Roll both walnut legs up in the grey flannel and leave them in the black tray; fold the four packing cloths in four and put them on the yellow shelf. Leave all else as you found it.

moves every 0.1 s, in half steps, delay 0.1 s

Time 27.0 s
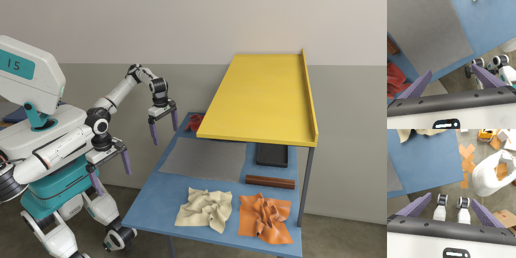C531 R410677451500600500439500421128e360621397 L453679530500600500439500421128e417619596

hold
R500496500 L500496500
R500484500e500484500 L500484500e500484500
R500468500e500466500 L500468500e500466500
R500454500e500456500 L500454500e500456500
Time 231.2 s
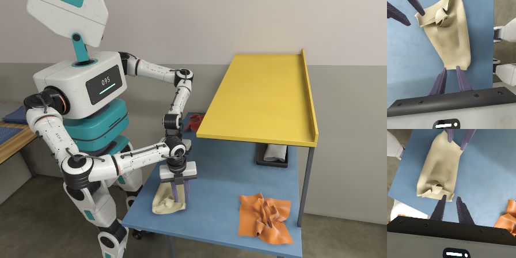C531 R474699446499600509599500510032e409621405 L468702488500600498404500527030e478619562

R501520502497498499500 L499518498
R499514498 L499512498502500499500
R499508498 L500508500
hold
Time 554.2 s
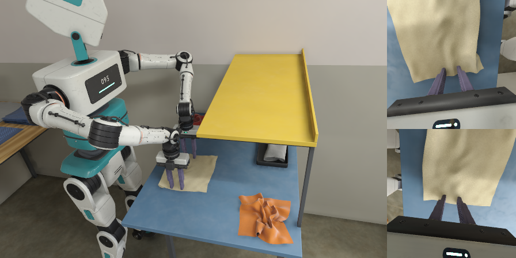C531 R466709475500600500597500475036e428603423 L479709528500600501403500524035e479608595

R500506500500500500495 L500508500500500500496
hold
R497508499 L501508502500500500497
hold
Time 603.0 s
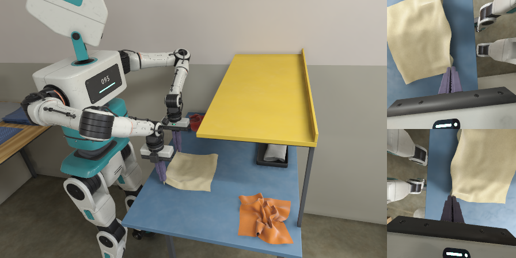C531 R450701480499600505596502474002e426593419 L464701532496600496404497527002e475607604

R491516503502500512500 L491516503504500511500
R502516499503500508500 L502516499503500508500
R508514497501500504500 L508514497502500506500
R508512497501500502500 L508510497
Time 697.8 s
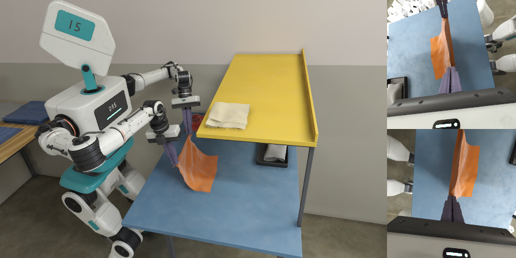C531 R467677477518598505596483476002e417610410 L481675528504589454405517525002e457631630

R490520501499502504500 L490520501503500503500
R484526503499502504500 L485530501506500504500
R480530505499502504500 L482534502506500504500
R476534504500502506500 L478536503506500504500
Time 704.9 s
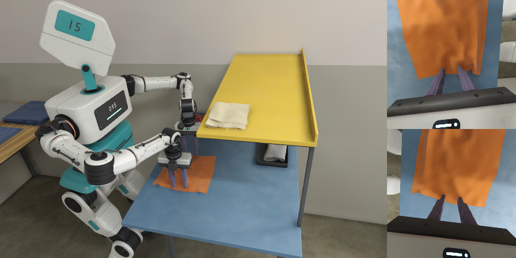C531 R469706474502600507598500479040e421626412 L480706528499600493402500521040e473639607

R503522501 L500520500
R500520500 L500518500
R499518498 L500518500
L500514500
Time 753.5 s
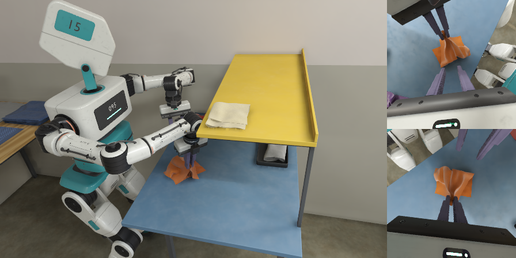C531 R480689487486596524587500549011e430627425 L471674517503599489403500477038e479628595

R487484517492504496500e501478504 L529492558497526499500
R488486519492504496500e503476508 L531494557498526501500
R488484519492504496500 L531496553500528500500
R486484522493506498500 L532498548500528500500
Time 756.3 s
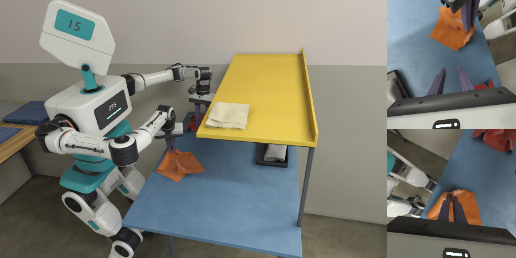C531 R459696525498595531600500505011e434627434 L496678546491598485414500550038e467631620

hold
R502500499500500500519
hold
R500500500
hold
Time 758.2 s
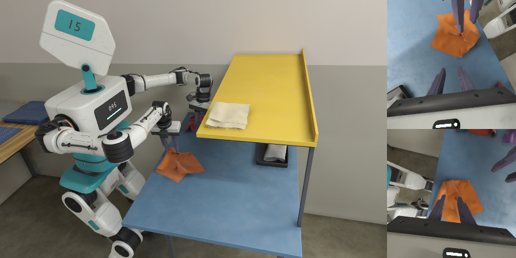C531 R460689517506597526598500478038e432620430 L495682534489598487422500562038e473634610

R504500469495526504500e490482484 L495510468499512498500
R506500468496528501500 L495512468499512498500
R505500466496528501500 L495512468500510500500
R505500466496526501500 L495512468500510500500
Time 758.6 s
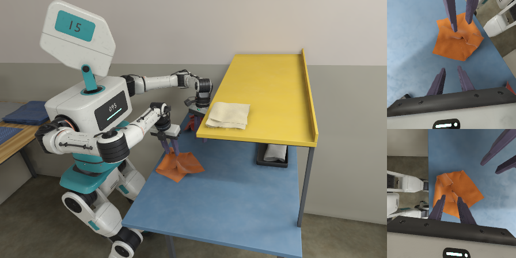C531 R461689510509597521591501458038e429617426 L494684527488599488428500569038e476635604

R507500466494526502500 L495514468500512500500
R505500466495528504500 L495512468500512500500
R506500468497528503500 L495512468500512500500
R504502469496526501500 L494514470500510500500
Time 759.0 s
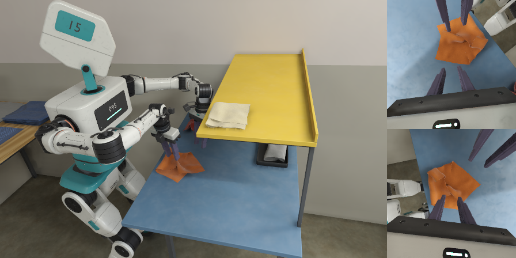C531 R462689503511598516580501440038e427615423 L492687520487599489434500575038e478637597

R505502471496522501500 L494516470499510498500
R505506473496520501500 L496516470499510498500
R505510473497518503500 L496516470500508500500e506498475
R506514475499516503500 L496518472500506500500e505498477
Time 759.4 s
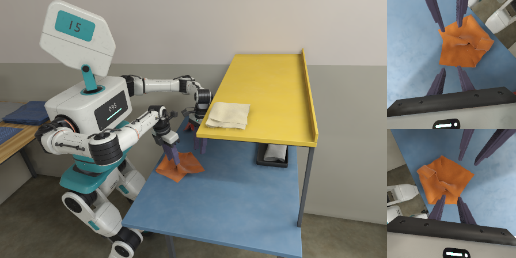C531 R463690497512599512569500428038e426614420 L491691513487599490440500580038e479638591

R507520477499514503500 L496518472499508498500e504504475
R505522477498514501500 L497518473499508498500e503510473
R503520480498514501500 L498516475501506497500
R503516484498510501500 L498512482
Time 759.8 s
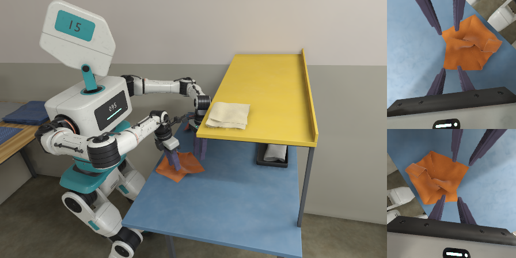C531 R464694491512599509560500420038e425616418 L491694507487599491444500583038e480639585

R503510490498506501500 L497508486500504500500
R502506495 L500506494
L499502498
hold
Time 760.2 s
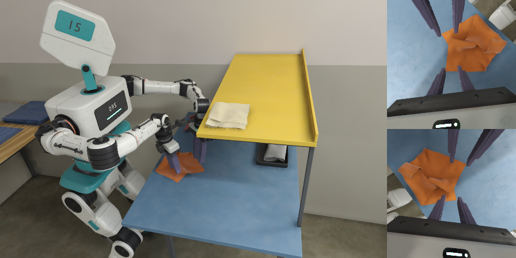C531 R465696490512599508557500418038e424617418 L490696505487599492446500584038e481640582

hold
R496504501501496502500 L501504502499504498500
R494508500501490502500 L501508502501508497500
R494514500499482503500 L499514503501512497500
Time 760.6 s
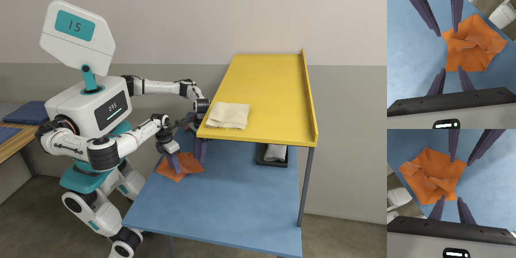C531 R464697490511599508559500419038e424617418 L490697505487599492448500585038e481640582

R494518500496476501500 L499518503501516497500
R494520500497474503500 L499522504501518496500
R494520500499474503500 L499522503502518495500
R496520499499478503500e504506505 L499520503502516495500
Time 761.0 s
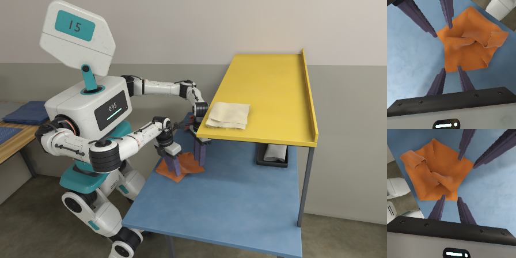C531 R463701490507599508572500431038e425619418 L490701505489599494459501591038e481641582

R497520499498486501500 L501520502501512497500
R500518500498492501500 L501520502501506497500
R498518501498496501500 L500518500
R500512500498498501500 L499512498499502498500
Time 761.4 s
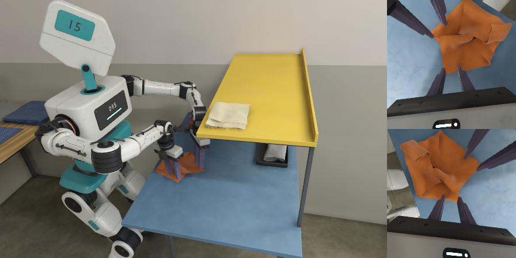C531 R462705490506600508579500439038e426621419 L490705506491600497466500594038e480643581

R500508500 L500508500
hold
hold
hold
R501506502 L500504500
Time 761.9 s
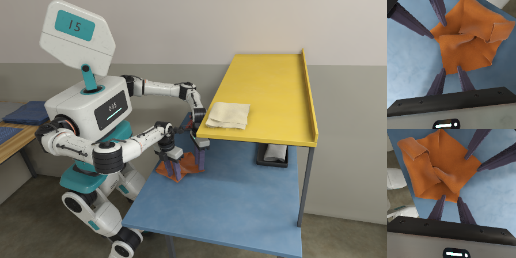C531 R462706490505600507579500439038e426622419 L490706506492600496466501594038e480643582

R503514501 L500514500
R502518499 L500520500
R500518500 L499520498
R500516500 L499518498
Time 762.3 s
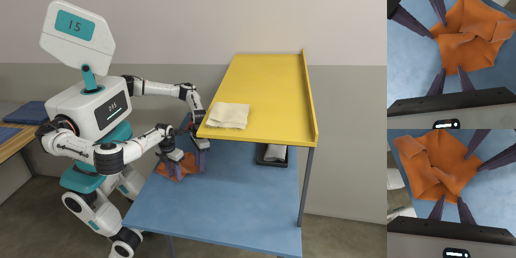C531 R463709490505600507579500439038e426624420 L490709506492600496466501594038e480645582

L500516500
R500514500 L500514500
R500512500 L500512500
R500510500
L499510498
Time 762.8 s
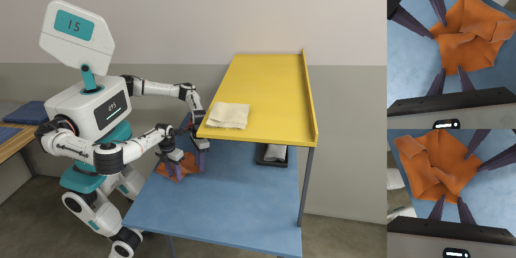C531 R463709490505600507579500439038e426624420 L490709506492600497466500594038e480645581

R500508500500500500496 L500510500500500500496
hold
hold
L500508500
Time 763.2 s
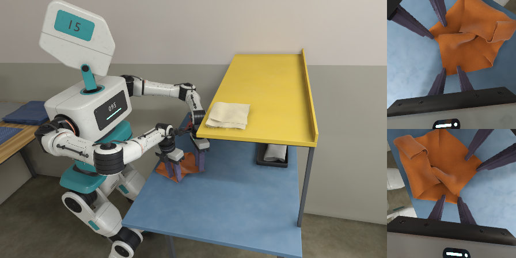C531 R463709490505600507579500439035e426624420 L490709506493600497466500594034e480645581

hold
R499510498 L500510500
R499510498500500500496 L500510500499500503495
hold
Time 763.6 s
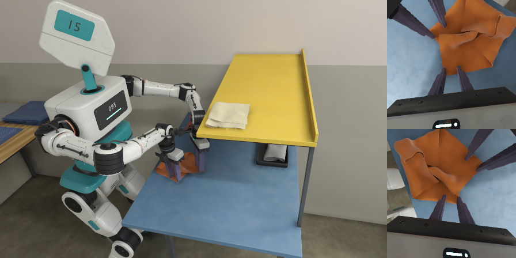C531 R463709490505600507579500439031e426624420 L490709506493600497466500594030e480645581

R499510498500500500497
hold
R499510498501500502497 L500510500500500500496
hold
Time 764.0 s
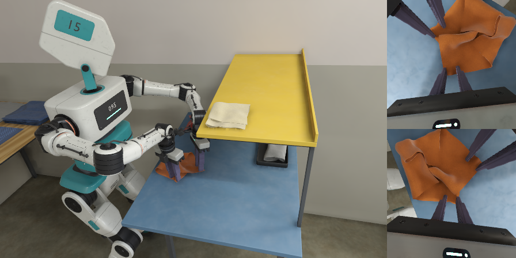C531 R463709490505600507579500439026e426624420 L490709506492600497466500594026e480645581

L500508500500500500497
L500510500
R499510498498500501495 L500510500499500503497
hold
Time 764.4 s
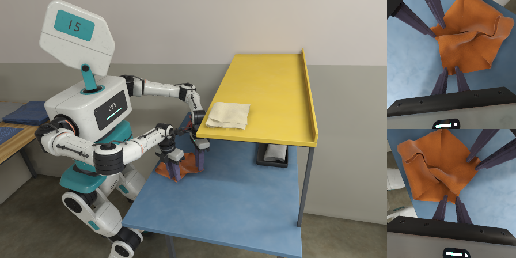C531 R463709490505600507579501439021e426624420 L490709506493600497466500594021e480645581

R499510498500500500500 L500510500500500500500
hold
R499510498500500500495 L500510500500500500496
hold
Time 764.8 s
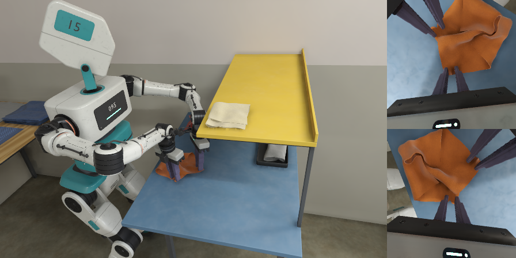C531 R463709490505600507579500439016e426624420 L490709506493600497466500594017e480645581

hold
hold
R499510498500500500496 L500512500499500503495
hold
R499510498501500502497
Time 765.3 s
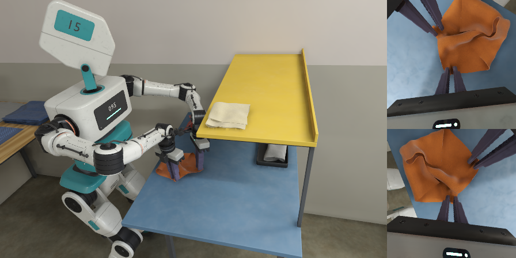C531 R463709490505600507579500439013e426624420 L490709505492600496466501594012e480645581

L500512500500500500500
R499510498500500500495 L500510500500500500494
R499510498500500500495 L500510500500500500494
L500512500500500500495
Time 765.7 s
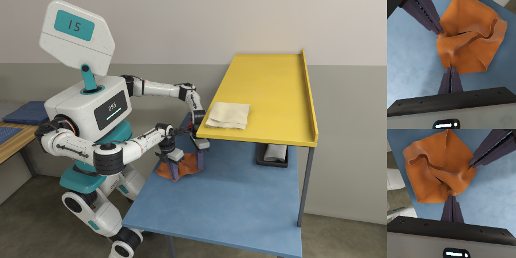C531 R463709490505600508579500439001e426624420 L490709505492600496466501594004e480645581

hold
L501512502501500502500
hold
R499512498
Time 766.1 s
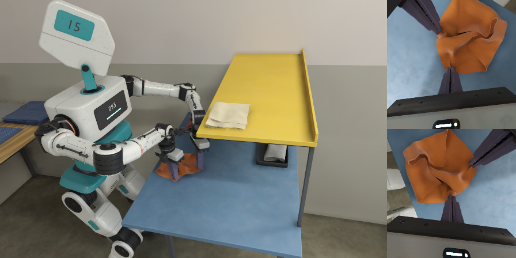C531 R463709490505600508579501439001e426624419 L490709505492600497466501594002e480645581

R499512498498500501500
hold
hold
hold
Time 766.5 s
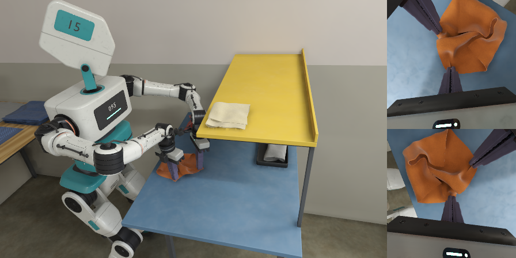C531 R463709490505600507579500439000e426624420 L490709505492600497466501594002e480645581

R499510498
hold
hold
R499512498
hold
hold
hold
R499510498
hold
hold
R499512498
hold
hold
hold
hold
R499510498
hold
R499512498
hold
hold
hold
hold
R499510498
hold
R499512498
hold
hold
hold
hold
R499510498
hold
R499512498
hold
hold
hold
hold
R499510498
hold
R499512498
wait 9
R502504499500500500512
R499508498500500500522
hold
hold
hold
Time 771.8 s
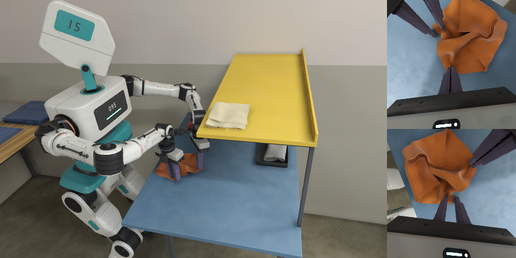C531 R463709490506600507579500439022e426624420 L490709505492600497466501594002e480645581

R498508501501500502510
hold
R498508501501500502511
hold
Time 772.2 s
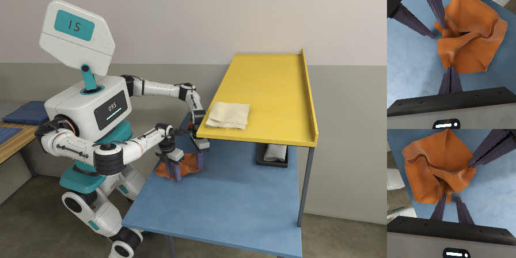C531 R463709490505600507579500439041e426624420 L490709505492600497466501594002e480645581

hold
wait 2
R498498501
R497490499
R500490500
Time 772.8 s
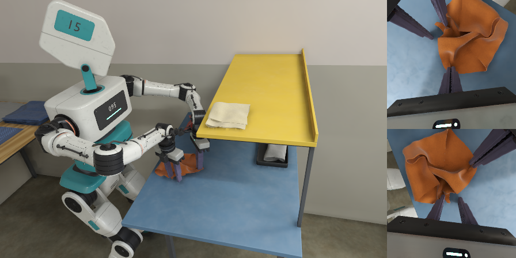C531 R462708490505600507579501439043e426624419 L490709505492600497466501594002e480645581

R502496499
hold
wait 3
R504502499
hold
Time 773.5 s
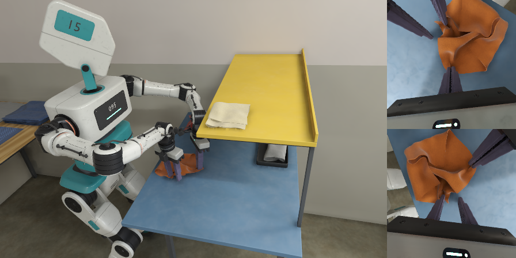C531 R462707490505600507579501439043e426623419 L490709505492600497466501594002e480645581

hold
hold
R499498503
R499494503
R499490503499498498500
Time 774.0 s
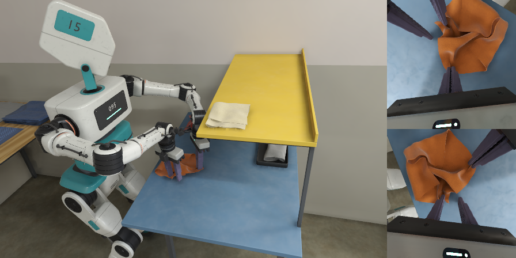C531 R463707490505600507579501439043e426623419 L490709505492600497466501594002e480645581

R497486503
R497484503
R495484504502500499500
R494484502
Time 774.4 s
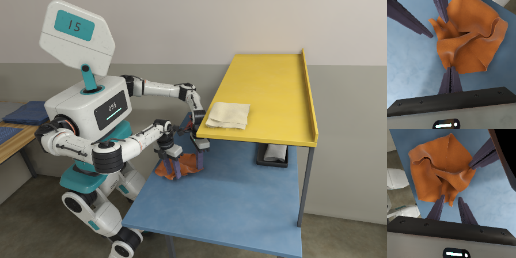C531 R462704490506600507580500439043e426622419 L490709505492600497466501594002e480645581

R496486501
R499490503500500500500
R499494503
hold
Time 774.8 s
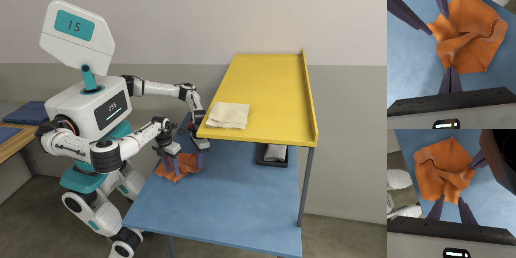C531 R461701491506599508580500439043e425620418 L490709505492600497466501594002e480645581

hold
R502500499
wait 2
R502506499
R500510500500498500500
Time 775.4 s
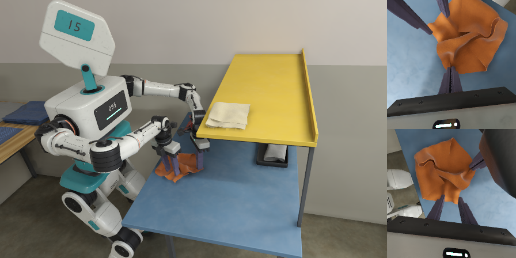C531 R461700491506599508580500439043e425620418 L490709505492600497466501594002e480645581

R501514502
R501516502499496503500
R500518500
R500518500498498501500
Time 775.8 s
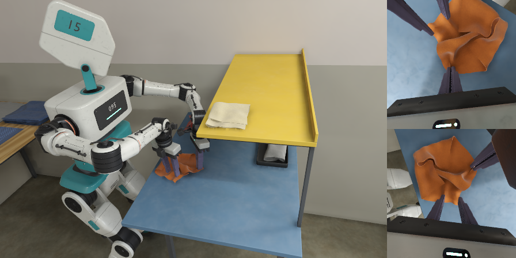C531 R461703491506600508581500441043e426621419 L490709505492600497466501594002e480645581

R503514501500498500500
R503510501
hold
hold
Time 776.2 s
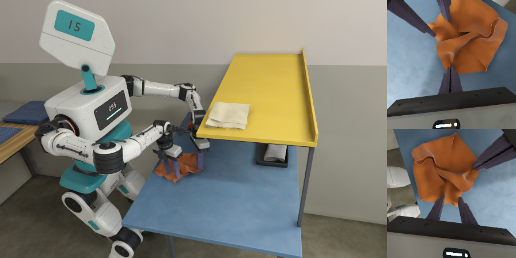C531 R461706491505600507581500442043e426623420 L490709505492600497466501594002e480645581

hold
R500506500
R499516498
R499522498
R502522499
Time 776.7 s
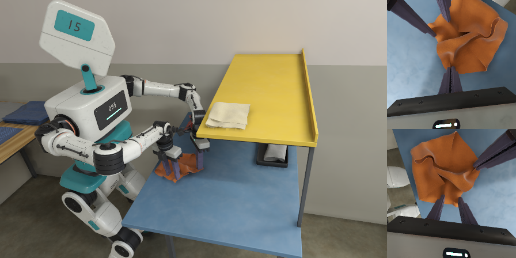C531 R460707491505600507582500442043e426624420 L490709505492600497466501594002e480645581

R503520501
R500518500
R500514500500500500497
R500512500500500500490
R500510500500498500490
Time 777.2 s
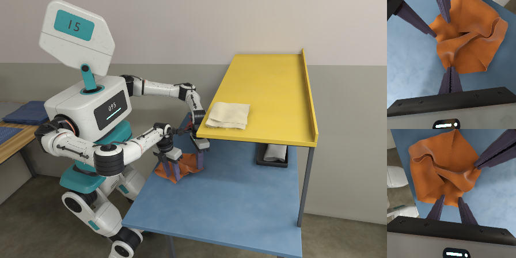C531 R460709491505600507581500442043e426625420 L490709505492600497466501594002e480645581

R500508500500498500490
R500508500500500500504
R502508499
hold
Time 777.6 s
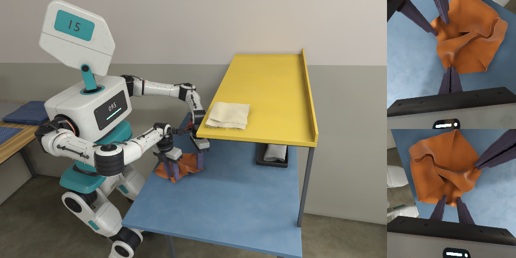C531 R460709491505600507582500442033e427625420 L490709505492600497466501594002e480645581

hold
R500510500
hold
R500510500500500500496
R500508500
R500508500500500500496
R500510500
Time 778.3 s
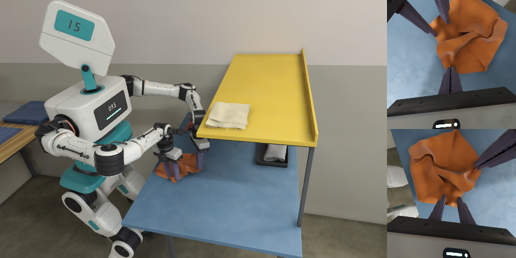C531 R461709491505600507582500442033e427625420 L490709505492600497466501594002e480645581

R500510500500500500497
hold
R500508500500500500497
hold
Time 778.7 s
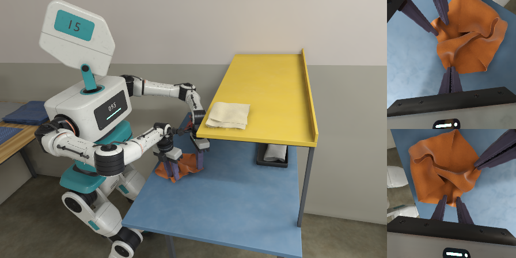C531 R460709491505600507582500442030e427625420 L490709505492600497466501594002e480645581

hold
R499510498
R499510498500500500495
hold
hold
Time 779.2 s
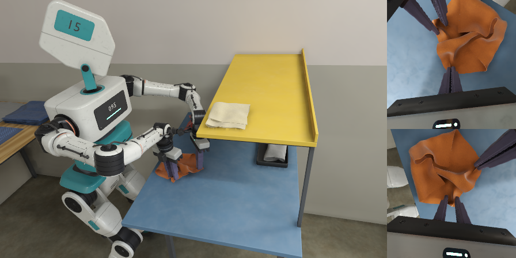C531 R460709491505600507582500442022e427625420 L490709505492600497466501594002e480645581

hold
R502508499500500500495
hold
hold
R499510498
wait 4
